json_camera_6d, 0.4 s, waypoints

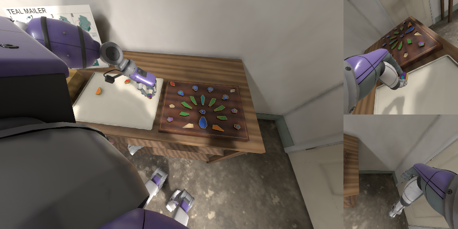R 477 111 140, 0 47 88, 73 -60 32, 96, tips 15 -12 123, 21 106 124, 4 106 125, -13 107 122. L -107 -98 554, -2 47 88, -100 -2 -1, 9, tips 16 -29 124, 15 -60 125, 7 -45 64, -10 -42 56. Base. Head 37 62. Camera 517, 0 -47 -88
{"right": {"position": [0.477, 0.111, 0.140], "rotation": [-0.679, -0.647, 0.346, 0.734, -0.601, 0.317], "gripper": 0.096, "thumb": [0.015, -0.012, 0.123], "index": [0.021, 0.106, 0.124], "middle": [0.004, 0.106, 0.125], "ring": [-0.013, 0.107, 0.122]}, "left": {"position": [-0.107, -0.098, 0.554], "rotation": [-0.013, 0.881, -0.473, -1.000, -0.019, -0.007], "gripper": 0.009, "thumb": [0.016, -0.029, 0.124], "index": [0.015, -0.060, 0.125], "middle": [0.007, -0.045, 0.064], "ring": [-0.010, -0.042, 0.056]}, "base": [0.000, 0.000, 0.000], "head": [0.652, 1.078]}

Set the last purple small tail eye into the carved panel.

{"right": {"position": [0.477, 0.111, 0.139], "rotation": [-0.679, -0.648, 0.346, 0.734, -0.601, 0.316], "gripper": 0.096, "thumb": [0.015, -0.012, 0.123], "index": [0.021, 0.106, 0.124], "middle": [0.004, 0.106, 0.125], "ring": [-0.013, 0.107, 0.122]}, "left": {"position": [-0.049, -0.081, 0.546], "rotation": [0.308, 0.838, -0.450, -0.951, 0.270, -0.148], "gripper": 0.000, "thumb": [0.017, -0.047, 0.118], "index": [0.019, -0.043, 0.119], "middle": [0.007, -0.045, 0.064], "ring": [-0.010, -0.041, 0.057]}, "base": [0.000, 0.000, 0.000], "head": [0.650, 1.077]}
